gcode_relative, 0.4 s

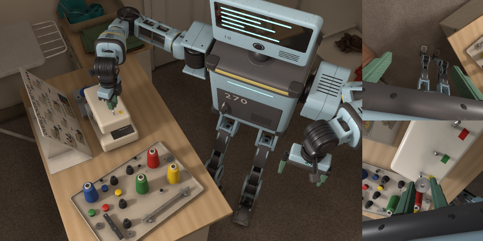R 299 -502 267, 0 0 -100, -99 -13 0, 27. L 388 254 406, 1 -1 -100, 7 -100 1, 110. Base. Camera 1075 161 1430, -56 -26 -79, -43 90 1

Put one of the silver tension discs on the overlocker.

T1 G91 G1 X3.7 Y-0.2 Z-11.2 A0.0 B0.0 C0.0 S21.2
